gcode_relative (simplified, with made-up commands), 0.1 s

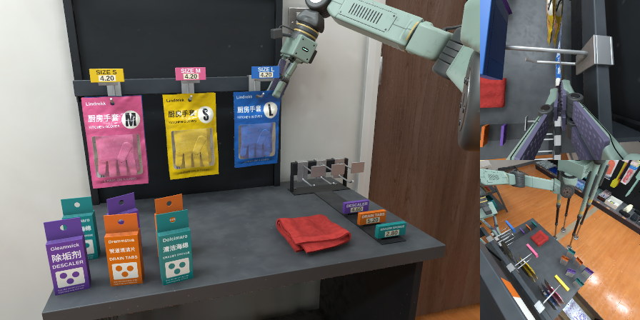R 817 -67 1004, 21 39 -90, 97 -19 14, 2. Base. Camera 48 404 1056, 88 -41 -26, -43 -90 -2

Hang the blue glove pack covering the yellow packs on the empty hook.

G91 G1 X0.3 Y-0.3 Z0.8 A-0.1 B-0.2 C0.0 S16.7
